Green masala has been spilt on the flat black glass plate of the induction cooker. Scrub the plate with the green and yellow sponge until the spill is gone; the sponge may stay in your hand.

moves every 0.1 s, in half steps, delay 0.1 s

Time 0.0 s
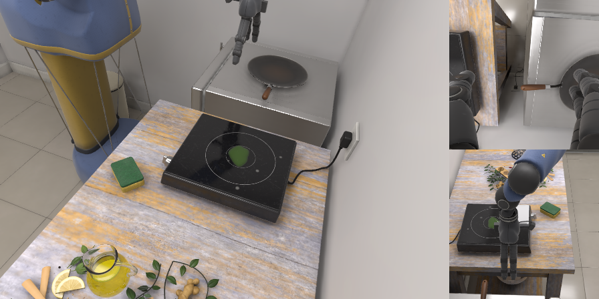C546 R528610478500600500533500594153t500408677i515590678m485590678e435497424

R498498502
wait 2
R500498504e508498496
Re510494495
Re510492493
Re510492493
Re512488493
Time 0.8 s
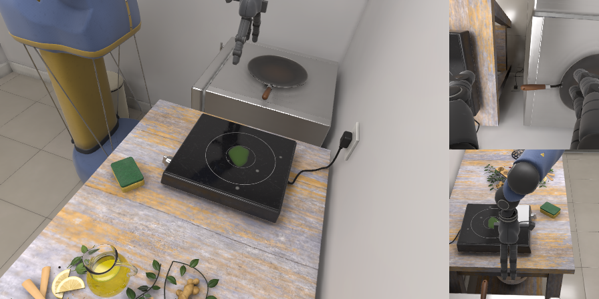C546 R528610478500600500533500594153t500408677i515590678m485590678e436495423

Re515488491
Re515486491
Re515486491
Re515486491
Re515486491
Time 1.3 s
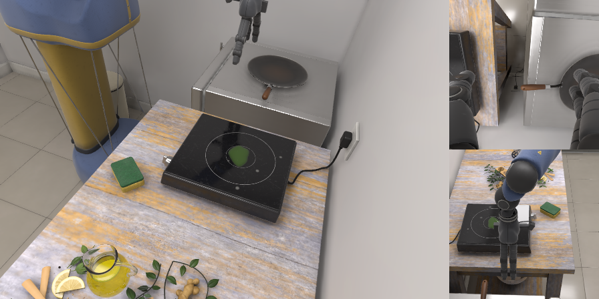C546 R528610478500600500533500594153t500408677i515590678m485590678e440490421

Re515486491
Re515486491
Re514484493
R498496504e514484493
Re514486493
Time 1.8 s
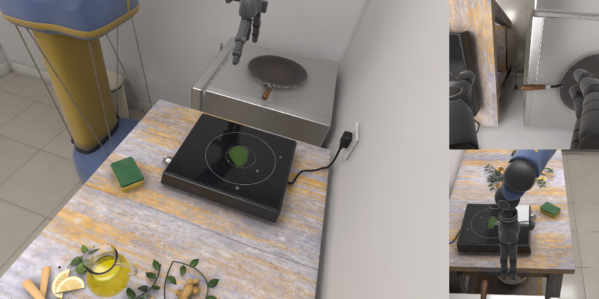C546 R528610478500600500533500594153t500408677i515590678m485590678e443485420

Re512488493
Re510492495
Re508494494
hold
R498494502e504498496
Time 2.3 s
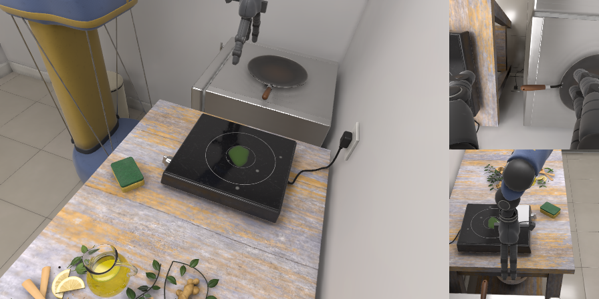C546 R528610478500600500533500594153t500408677i515590678m485590678e446481419

hold
hold
R498498504
hold
hold
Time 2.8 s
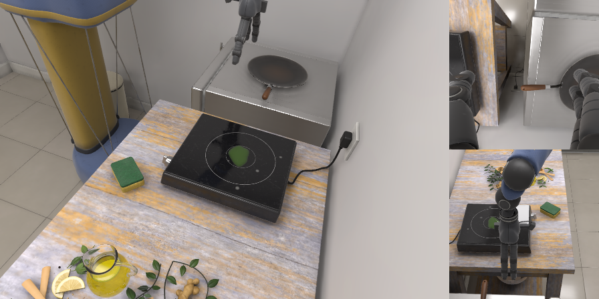C546 R528610478500600500533500594153t500408677i515590678m485590678e446480419

R485498487500504500500t500505500i500495500m500495500
R470500466500508500500t500512500i500488500m500488500
R451504445500510500500t500511500i500489500m500489500e451528439
R440506431500512500500t500510499i500490499m500490499e438544423
R434508422500512500500t500507499i500490499m500490499
